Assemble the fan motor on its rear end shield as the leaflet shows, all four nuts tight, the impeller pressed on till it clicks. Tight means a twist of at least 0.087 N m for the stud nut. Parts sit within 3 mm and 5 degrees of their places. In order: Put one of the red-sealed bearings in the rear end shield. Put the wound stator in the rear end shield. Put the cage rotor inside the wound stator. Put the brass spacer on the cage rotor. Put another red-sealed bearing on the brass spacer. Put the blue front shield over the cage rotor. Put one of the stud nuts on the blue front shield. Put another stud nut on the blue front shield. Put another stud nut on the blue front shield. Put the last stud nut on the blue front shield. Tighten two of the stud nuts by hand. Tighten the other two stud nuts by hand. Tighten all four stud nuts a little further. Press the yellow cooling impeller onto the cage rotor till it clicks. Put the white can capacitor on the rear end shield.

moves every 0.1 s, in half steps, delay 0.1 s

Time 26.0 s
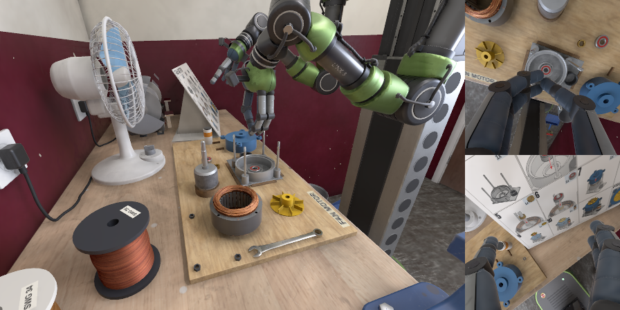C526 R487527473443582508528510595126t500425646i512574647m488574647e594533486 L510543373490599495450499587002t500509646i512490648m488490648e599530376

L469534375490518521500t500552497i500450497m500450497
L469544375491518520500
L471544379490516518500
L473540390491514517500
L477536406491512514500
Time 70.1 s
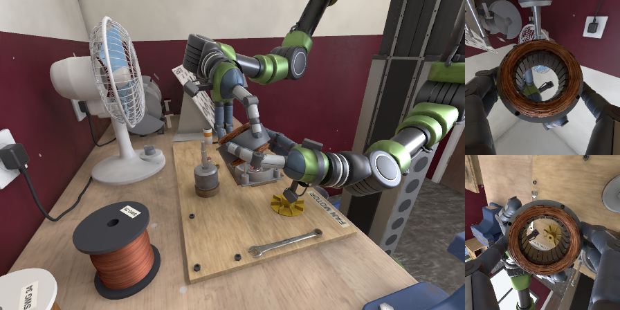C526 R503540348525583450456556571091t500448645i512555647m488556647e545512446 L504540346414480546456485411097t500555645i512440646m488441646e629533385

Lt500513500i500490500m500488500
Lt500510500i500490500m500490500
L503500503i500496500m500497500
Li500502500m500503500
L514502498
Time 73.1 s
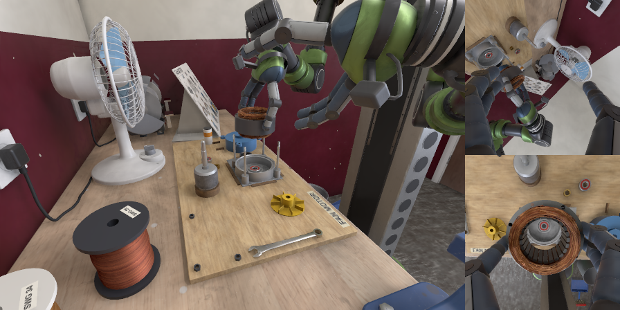C526 R513539379476597490461500592091t500448645i512556646m488556647e568527460 L516513330433547557435425486118t500568645i512433646m488433647e613531366

L506488489455514499500
L505488490453512497500
L505488490455514499500
L505490490455514499500
L506490492455514499500
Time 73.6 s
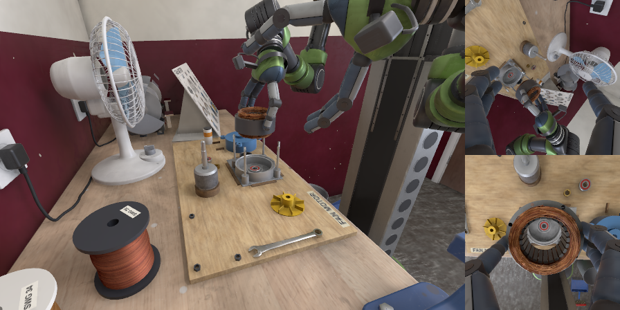C526 R513539379476597490461500592091t500448645i512556646m488556647e568527460 L517512326439566544434427519118t500568645i512433646m488433647e609529360

L504492493455514499500
L504492493455514499500
L504494493456512497500
L504494493456512497500
L506494494455514499500
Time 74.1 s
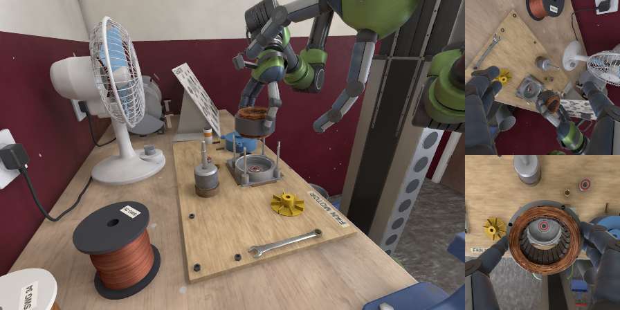C526 R513539379476597490461500592091t500448645i512556646m488556647e568527460 L518511324444579526437439548118t500568645i512433646m488433647e605528356

L504496496455514499500
L504496496455514499500
L504498496455514499500
L506498497455514499500
L506498497455514499500
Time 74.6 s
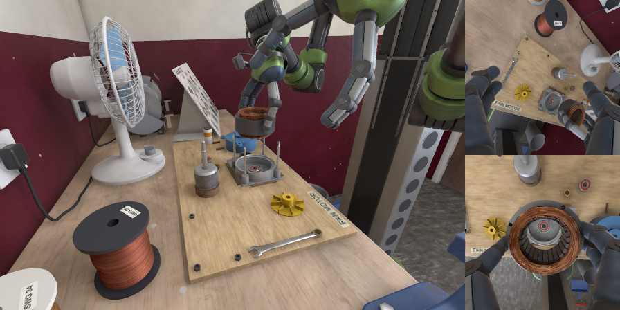C526 R513539379476597490461500592091t500448645i512556646m488556647e568527460 L518511321446584503443460572118t500568645i512433646m488433647e602527356

L506500497456512497500
L504506493459512497500
L507518487462510498500
L507536485472508499500
L507558485
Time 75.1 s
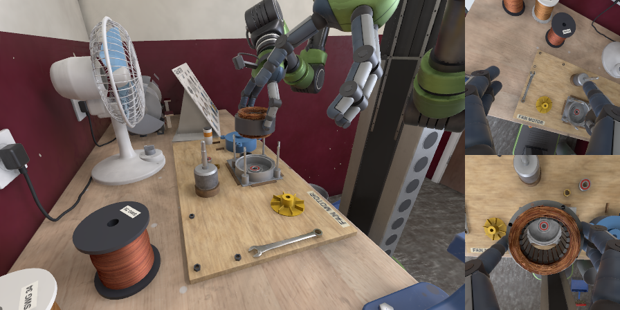C526 R513539379476597490461500592091t500448645i512556646m488556647e568527460 L519513318447583482449486585118t500568645i512433646m488433647e602528358

L506566489
L504560496
L504540502
L503520503
hold
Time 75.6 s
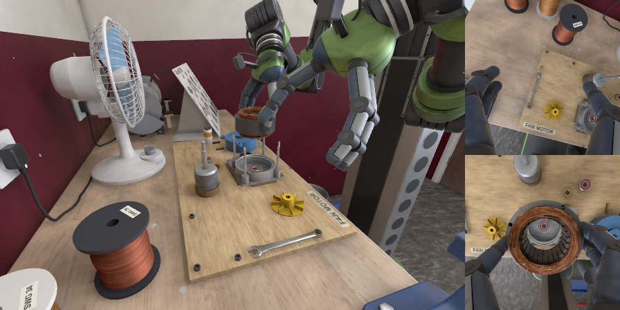C526 R513539379476597490461500592091t500448645i512556646m488556647e568527460 L520525316446582479451489586118t500568645i512433646m488433647e608530364

hold
hold
R504510502503500500500
R504530499506500497500
R506548500
R504556502
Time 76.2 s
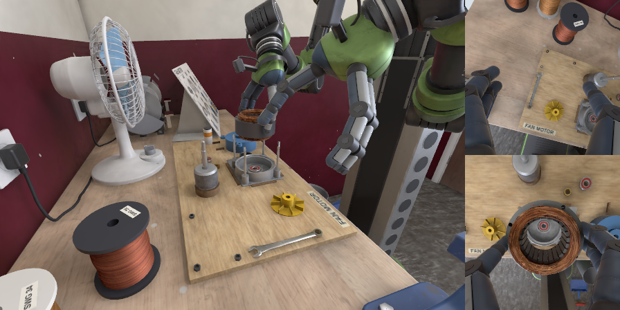C526 R513542379477597491461499592091t500448645i512556646m488556647e568527460 L520526316447582479450489586118t500568645i512433646m488433647e608530364

R503560503
R504560504
R504550504
R503538503
R503520503
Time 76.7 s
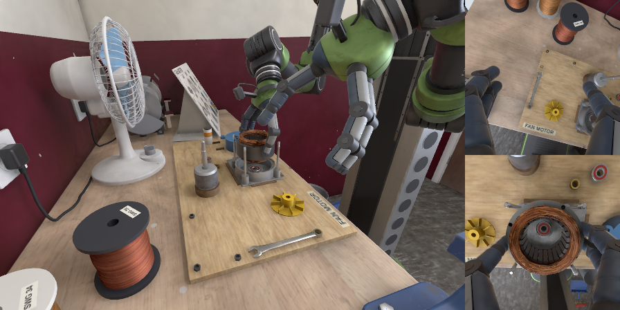C526 R513556379478597492461498592091t500448645i512556646m488556647e571529463 L520526316447582479450489586118t500568645i512433646m488433647e608530364

hold
hold
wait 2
R503494503500500497500
R503500503499500496500
R503502503
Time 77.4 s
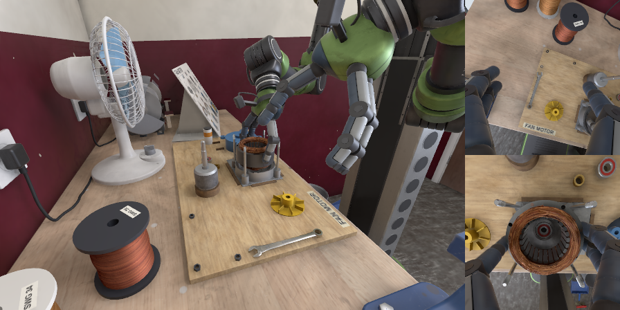C526 R513560379478597492461499592091t500448645i512556646m488556647e571529464 L520526316447582479450489586118t500568645i512433646m488433647e608530364

R503504503
R503504503
R503504503
R503502503500500500500
R503502503
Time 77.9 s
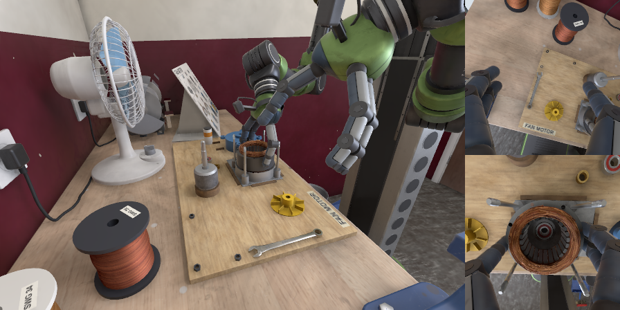C526 R513563379480598492461500592091t500448645i512556646m488556647e572529465 L520526316447582479450489586118t500568645i512433646m488433647e608530364

R503502503
R503502503
R503500503
L501498504
hold
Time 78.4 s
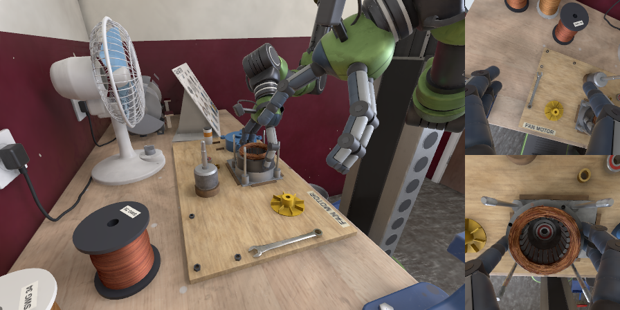C526 R513564379479598492461499592091t500448645i512556646m488556646e572529465 L520526316446582479450489586118t500568645i512433646m488433647e608530364

hold
hold
R503492503500500500500
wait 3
R503490503
hold
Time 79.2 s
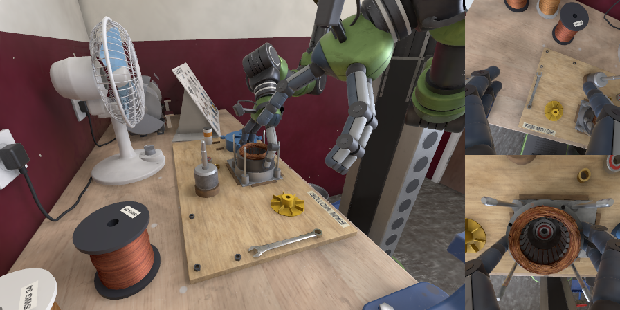C526 R513564379480598492461499592091t500448645i512556646m488556647e572529464 L520526316447582479450489586118t500568645i512433646m488433647e608530364

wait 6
R503498503t500543491i500462496m500462496
Rt500517500i500485501m500485501
Rt500499500i500501500m500501500
Rt500498500i500502500m500502500
Rt500497500i500503500m500503500
Rt500497500i500503500m500503500
Rt500486500i500511500m500511500
Rt500488500i500509500m500509500
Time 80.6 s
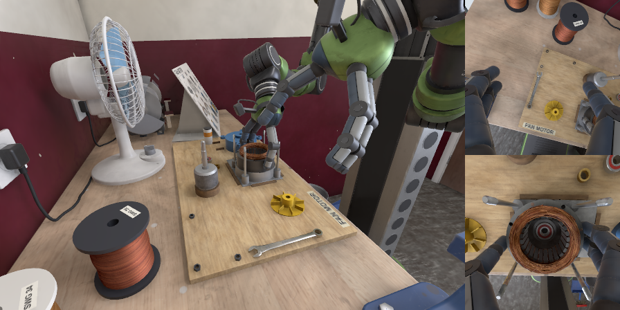C526 R513564379479598492461499592100t500443645i512560646m488561647e572529465 L520526316446582479450489586118t500568645i512433646m488433647e608530364

Rt500492500i500504500m500504500
Ri500498500m500497500
hold
Rt500501501m500498500
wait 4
R499500501
hold
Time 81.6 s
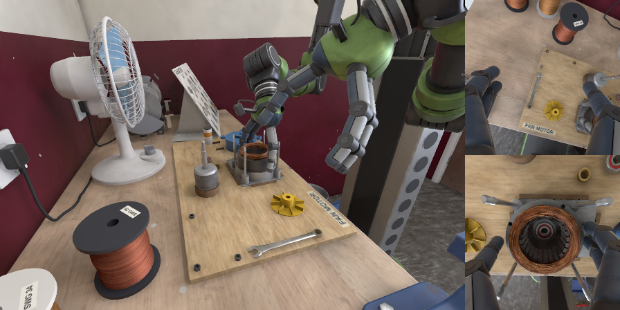C526 R513564379479598492461499592114t500434646i512565647m488565647e572529465 L520526316446582479450489586118t500568645i512433646m488433647e608530364

hold
hold
R500482503 L487500521503496494500t500495500i500505500m500504500
R498464504 L469504540507490487500t500487500i500513500m500512500
R493442515497502503500 L446510565513482479500t500487500i500513500m500512500
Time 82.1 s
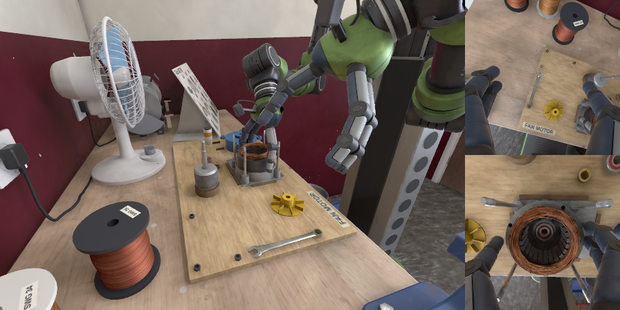C526 R513563379479598492461499592114t500434646i512565647m488565647e571529464 L519526317447582479450490586116t500567645i512434646m488434647e608530364

R486432532494504506500 L430514583518478475500t500487500i500513500m500512500
R473428559491510511500 L420514595519474471500t500487500i500513500m500512500
R464430581490514515500 L418516600519472471500t500487500i500513500m500512500
R458432595488516519500 L418516602519472471500t500487500i500513500m500512500
R455432601488516522500 L419516601521472472500t500488500i500513500m500512500
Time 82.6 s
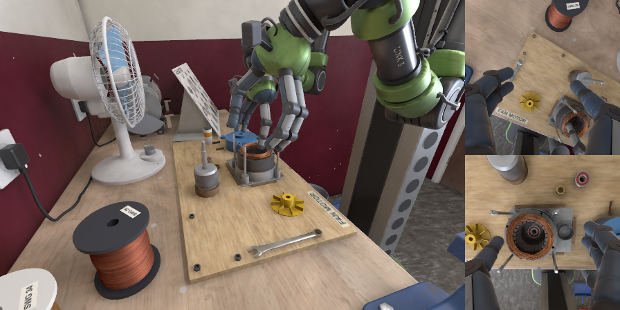C526 R508550387474596489466502594114t500434646i512565647m488565647e572530468 L505529333467593483435491575076t500547645i512454646m488453647e597528365

R455432601488516522500 L420516598522472471500t500488500i500512500m500512500
R455434601488518522500 L421518594522474471500t500488500i500512500m500512500
R455436598490518521500 L430520583519476474500t500488500i500512500m500512500
R456438594490516521500 L442522569516478476500t500499500i500501500m500501500
R462444585490514518500 L460524548512484483500t500488497i500509498m500510498
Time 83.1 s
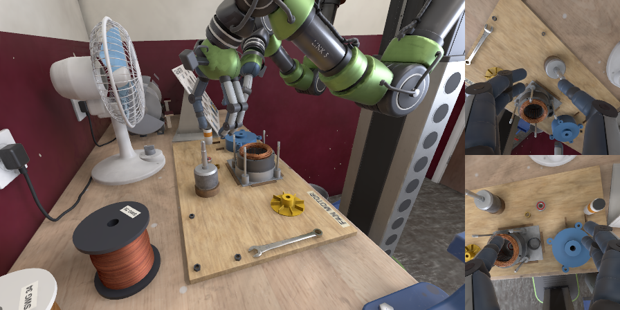C526 R498535408457589484477506597114t500434646i512565647m488565647e577532477 L488534354492599494419497559041t500529645i512472646m488470647e579521368

R468452571491512517500 L477524530507490490500t500497500i500503500m500503500
R477462555495510513500 L490518515504494496500m500505500
R485472539495508510500 Lt500494499i500505500m500505499
R491482522 Lt500477490i500518494m500519494
Lt500494498i500504499m500505499
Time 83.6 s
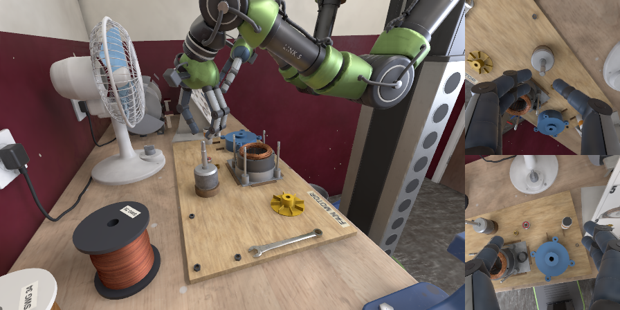C526 R490526423446583483484510598114t500434646i512565647m488565647e580533481 L482539361501600500415501552029t500523645i512477646m488476646e574518370

L503498500t500508503i500495502m500496502
hold
Li500493502
hold
hold
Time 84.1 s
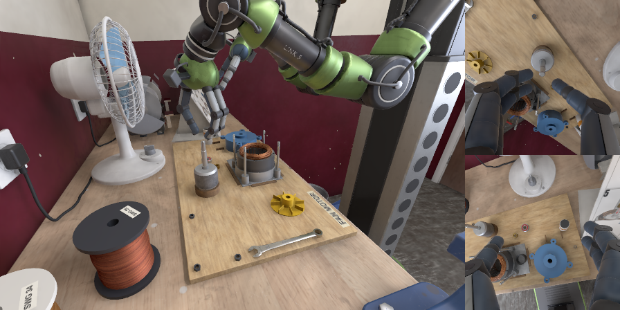C526 R490525424445582483485511598114t500434646i512565647m488565647e580533481 L482539361501600500414501552028t500523645i512478647m488478647e574518370

hold
R503500500 L501500499
hold
L501500499
hold
R503498500
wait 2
L503514500
L503530500
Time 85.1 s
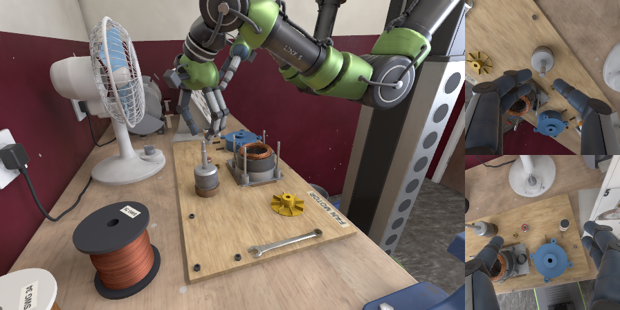C526 R490525424445582483485511598114t500434646i512565647m488565647e580533481 L482539361500600500414501552030t500524646i512477647m488477647e574518370

L506544500501500501500
L504548502
L503550500
L501548501
L503540500
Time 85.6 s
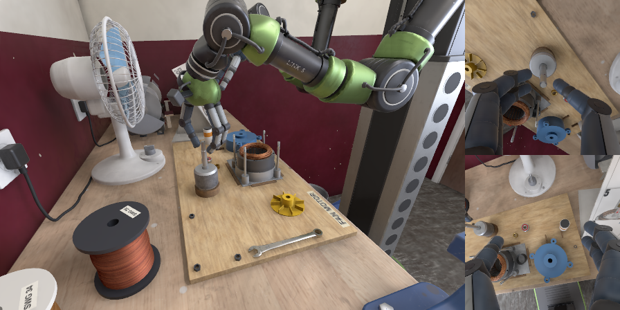C526 R490525424445582483485511598114t500434646i512565647m488565647e580533481 L482548361500600500414500552030t500524646i512477647m488477647e577520370

L503532500
L501518501
hold
hold
hold
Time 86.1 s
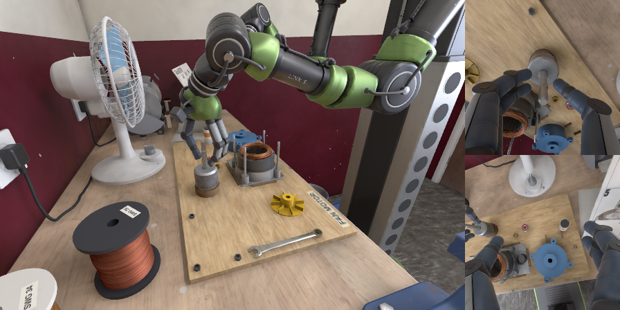C526 R490525424445582483485511598114t500434646i512565647m488565647e580533481 L482554361500600500414500552030t500524646i512477647m488477647e579521371

Lt500494500i500505500m500505500
L503498500
Li500505500m500505500
Lt500494500i500505500m500505500
Lt500494500i500505500m500505500
Lt500494500i500505500m500505500
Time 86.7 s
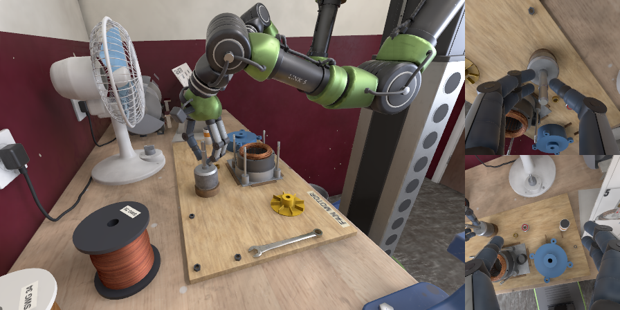C526 R490525424445582483485511598114t500434646i512565647m488565647e580533481 L482554361500600500414500552018t500518646i512482647m488482647e579521371

Lt500494500i500505500m500506500
Lt500499500i500505500m500505500
Li500505500m500506500
Li500505500m500506500
Li500501500m500506500
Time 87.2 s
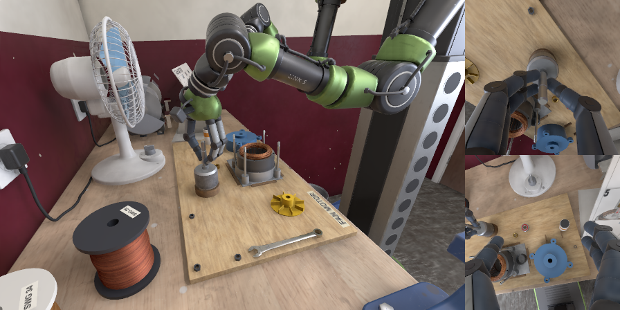C526 R490525424445582483485511598114t500434646i512565647m488565647e580533481 L482554361500600500415500552007t500513646i512489647m488490647e579521371

Lt500490496i500507497m500506497
Lt500473485i500520490m500518490
Lt500460471i500531481m500527481
Li500532480
Lt500466475i500534479m500518488
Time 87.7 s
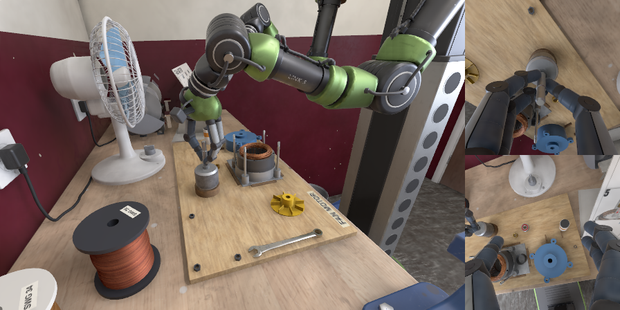C526 R490525424445582483485511598114t500434646i512565647m488565647e580533481 L482554361500600500414500552000t500508644i512489647m488503641e579521371

Li500536478
Lt500472478i500523485m500518488
Lt500471476i500524484m500519487
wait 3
L503488500
L503480500
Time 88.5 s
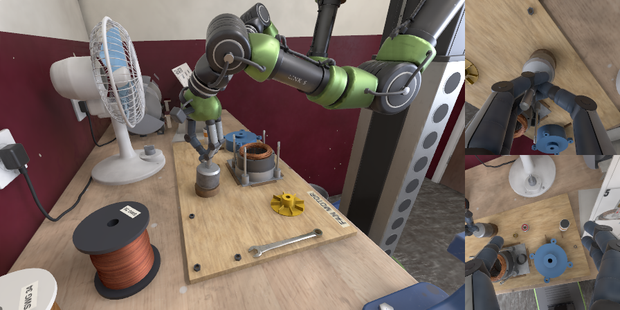C526 R490525424445582483485511598114t500434646i512565647m488565647e580533481 L482554361500600500415499552000t500500640i512500642m488505640e579521371

L503472500
L503464500
L504460502
L504452502t500472477
L504422502497500497500
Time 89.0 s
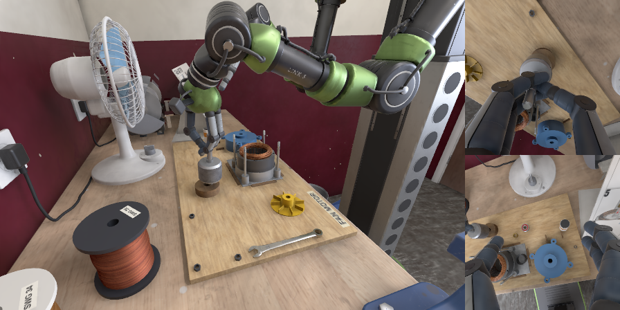C526 R490525424445582483485511598114t500434646i512565647m488565647e580533481 L482549361499600500414499552000t500498639i512500642m488506639e578520370

L506394506496500496500m500518488
L528388521494502494500
L556402538493500493500
L585432555492500491500
L600456565492500491500
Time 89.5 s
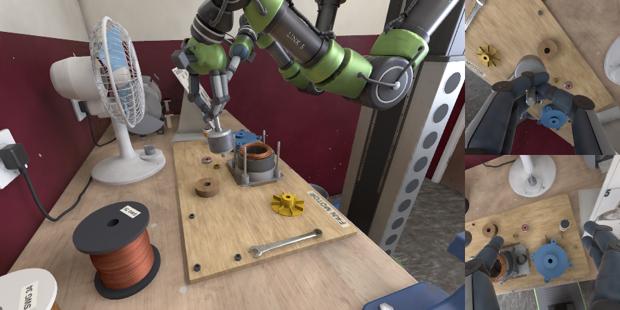C526 R489525424445582483485511598114t500434646i512565647m488565647e580533481 L488530364502600497415503552000t500497638i512500642m488507639e574518371

L606476568492500491500
L601488566492500491500
L588504558492500491500
L571518546495500491500
L547528530496500493500
